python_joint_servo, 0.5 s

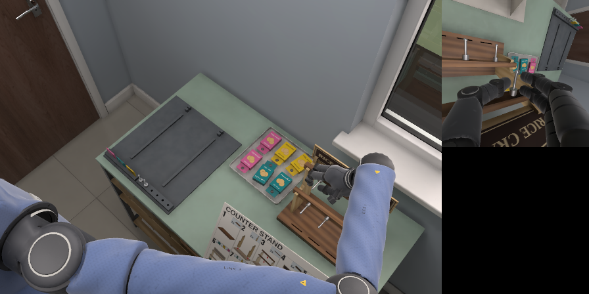R joints 99 72 -119 87 -52 31 27, 734 -570 298, 12 52 -85, 8 85 53, 17, tips 0 -20 177, 15 19 178, -15 19 178. Torso joints 906. Base. Camera 18 -694 1620, 43 31 -85, 52 -85 -4
arm.servo_j([1.724, 1.260, -2.077, 1.523, -0.912, 0.542, 0.467])
arm.gripper.move(0.017)
arm.move_thumb(0.000, -0.020, 0.177)
arm.move_index(0.015, 0.019, 0.178)
arm.move_middle(-0.015, 0.019, 0.178)
torso.move(0.906)
base.move(0.000, 0.000, 0.000)

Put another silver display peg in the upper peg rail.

arm.servo_j([1.753, 1.288, -2.070, 1.541, -0.954, 0.542, 0.451])
arm.gripper.move(0.020)
arm.move_thumb(0.000, -0.022, 0.177)
arm.move_index(0.015, 0.020, 0.178)
arm.move_middle(-0.015, 0.020, 0.178)
